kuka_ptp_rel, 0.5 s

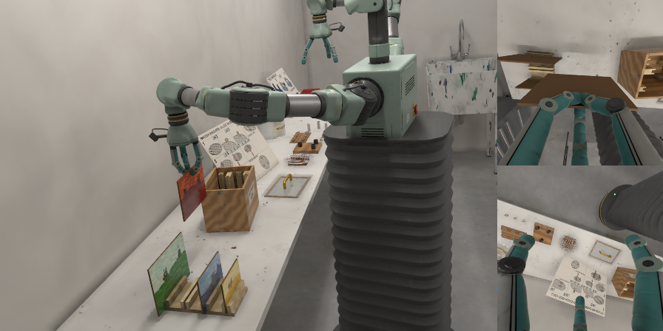R joints -8 127 24 97 -91 118 70, 371 -426 488, 0 0 -100, 0 100 0, 142, tips 0 -82 147, 71 41 147, -71 41 147. L joints 119 63 -114 84 -115 115 -64, 484 468 316, -2 0 -100, 71 -70 -1, 0, tips 0 7 145, 6 -1 145, -9 -6 147. Torso joints 477. Base. Camera -354 1520 786, 48 -81 -34, -87 -47 -13

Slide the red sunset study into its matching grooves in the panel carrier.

R: PTP_REL {A1 0.14, A2 -0.05, A3 -0.03, A4 0.10, A5 -0.03, A6 0.05, A7 0.02}
L: PTP_REL {A1 -6.52, A2 -16.19, A3 6.33, A4 -3.86, A5 3.46, A6 -1.88, A7 16.58}
L: GRIP(21.0)
